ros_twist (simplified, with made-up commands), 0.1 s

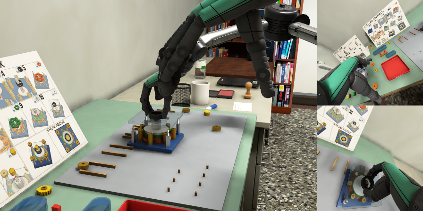R 616 -222 101, -1 0 -100, 89 -45 0, 37, tips 15 20 124, 24 73 125, 6 72 125, -10 42 56, -22 42 51. L 423 292 307, 0 0 -100, -100 0 0, 96, tips 15 12 123, 21 -106 124, 4 -106 125, -13 -107 122, -28 -104 102. Base. Camera 401 732 408, 21 -94 -28, -98 -22 1

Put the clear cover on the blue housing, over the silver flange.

right_twist: {linear: {x: 0.001, y: 0.001, z: -0.022}, angular: {x: 0.01, y: -0.03, z: -0.03}}
right_gripper: {position: 0.022}
right_thumb: {thumb_x: 0.000, thumb_y: 0.000, thumb_z: 0.000}
right_index: {index_x: 0.000, index_y: 0.000, index_z: 0.000}
right_middle: {middle_x: 0.000, middle_y: 0.000, middle_z: 0.000}
right_ring: {ring_x: 0.000, ring_y: 0.000, ring_z: 0.000}
right_little: {little_x: 0.000, little_y: 0.000, little_z: 0.000}
left_twist: {linear: {x: 0.000, y: 0.000, z: 0.000}, angular: {x: 0.00, y: 0.00, z: 0.00}}
left_gripper: {position: 0.096}
left_thumb: {thumb_x: 0.000, thumb_y: 0.000, thumb_z: 0.000}
left_index: {index_x: 0.000, index_y: 0.000, index_z: 0.000}
left_middle: {middle_x: 0.000, middle_y: 0.000, middle_z: 0.000}
left_ring: {ring_x: 0.000, ring_y: 0.000, ring_z: 0.000}
left_little: {little_x: 0.000, little_y: 0.000, little_z: 0.000}
cmd_vel: {linear: {x: 0.000, y: 0.000}, angular: {z: 0.00}}
